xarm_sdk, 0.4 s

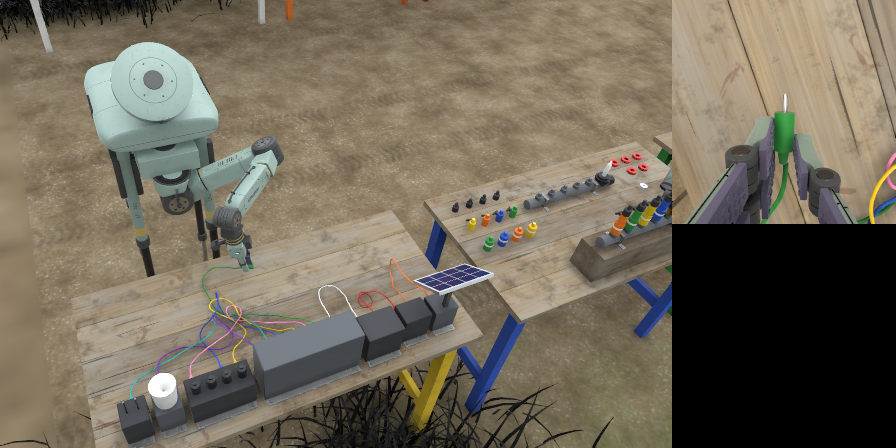R 547 148 919, 0 20 -98, 94 -33 -6, 14. Base. Camera 1774 -197 2399, -62 34 -71, 42 90 7
arm.set_servo_cartesian([546.6, 147.7, 918.9, -176.3, -10.7, 70.2])
arm.set_gripper_position(97)
base.move(0.0, 0.0, 0.0)

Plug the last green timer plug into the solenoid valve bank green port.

arm.set_servo_cartesian([572.5, 37.8, 925.7, -177.3, -10.5, 59.7])
arm.set_gripper_position(0)
base.move(-0.1, 0.0, 0.0)
